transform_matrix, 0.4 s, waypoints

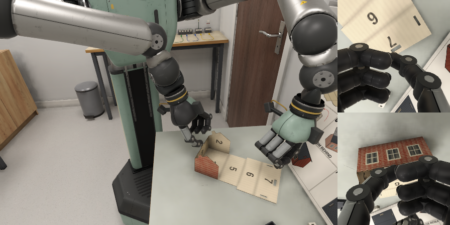R 487 32 73, 22 30 -93, -57 81 13, 0, tips 0 0 145, 23 11 108, 0 11 108, -23 11 108. L 644 172 65, -2 -18 -98, 9 98 -18, 0, tips 0 0 145, 23 -11 108, 0 -11 108, -23 -11 108. Base. Camera 884 -207 470, -79 30 -54, 40 92 -7
right matrix: -0.790 -0.571 0.221 0.487 -0.500 0.810 0.305 0.032 -0.353 0.130 -0.926 0.073; gripper: 0.000; thumb: 0.000 0.000 0.145; index: 0.023 0.011 0.108; middle: 0.000 0.011 0.108; ring: -0.023 0.011 0.108
left matrix: -0.996 0.091 -0.024 0.644 0.093 0.980 -0.177 0.172 0.007 -0.178 -0.984 0.065; gripper: 0.000; thumb: 0.000 0.000 0.145; index: 0.023 -0.011 0.108; middle: 0.000 -0.011 0.108; ring: -0.023 -0.011 0.108
base: 0.000 0.000 0.000

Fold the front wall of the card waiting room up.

right matrix: -0.774 -0.572 0.270 0.487 -0.484 0.811 0.329 0.030 -0.407 0.124 -0.905 0.067; gripper: 0.002; thumb: 0.000 -0.009 0.149
left matrix: -0.995 0.100 -0.011 0.671 0.100 0.991 -0.094 0.178 0.001 -0.094 -0.996 0.041; middle: 0.000 -0.012 0.109
